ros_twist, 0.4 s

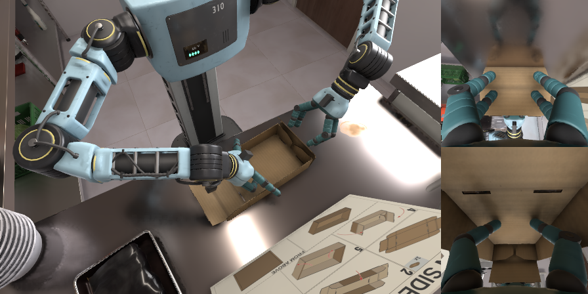R 429 -64 25, 0 56 -83, -100 0 0, 44, tips 17 -29 130, 19 32 129, -19 92 115, -19 -92 114. L 428 112 63, 0 -60 -80, 100 0 0, 59, tips 19 38 131, 19 -38 131, -19 -38 131, -19 37 131. Base. Camera 634 -245 617, -46 21 -86, 52 85 -7

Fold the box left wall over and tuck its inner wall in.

right_twist: {linear: {x: -0.002, y: 0.000, z: 0.001}, angular: {x: 0.00, y: 0.00, z: 0.00}}
right_gripper: {position: 0.071}
right_thumb: {thumb_x: 0.009, thumb_y: -0.038, thumb_z: -0.007}
right_index: {index_x: 0.000, index_y: 0.002, index_z: 0.003}
right_middle: {middle_x: 0.000, middle_y: 0.000, middle_z: -0.003}
right_ring: {ring_x: 0.000, ring_y: 0.007, ring_z: 0.009}
left_twist: {linear: {x: 0.000, y: -0.001, z: 0.000}, angular: {x: 0.00, y: 0.00, z: 0.00}}
left_gripper: {position: 0.059}
left_thumb: {thumb_x: 0.000, thumb_y: 0.000, thumb_z: 0.000}
left_index: {index_x: 0.000, index_y: 0.000, index_z: 0.000}
left_middle: {middle_x: 0.000, middle_y: 0.000, middle_z: 0.000}
left_ring: {ring_x: 0.000, ring_y: 0.000, ring_z: 0.000}
cmd_vel: {linear: {x: 0.000, y: 0.000}, angular: {z: 0.000}}
